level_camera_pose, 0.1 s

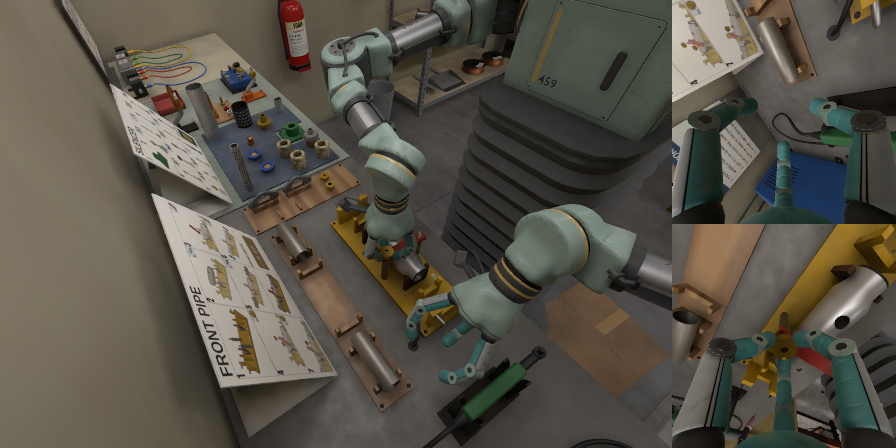R 69 574 399, 0 100 0, 79 0 62, 23, tips 0 -19 145, 17 10 145, -17 10 145. L 122 522 176, -52 82 -24, 67 57 48, 68, tips 0 42 147, 36 -21 147, -36 -21 147. Base. Camera 687, -5 76 64, 100 7 0
R517644350500600500579500562023t500500500i500500500m500500500 L531630294448582476567557548068t500500500i500500500m500500500 B500500500

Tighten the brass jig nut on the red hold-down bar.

R517643350501600499600499500008t500516492i479488487m521489487 Lt500500501
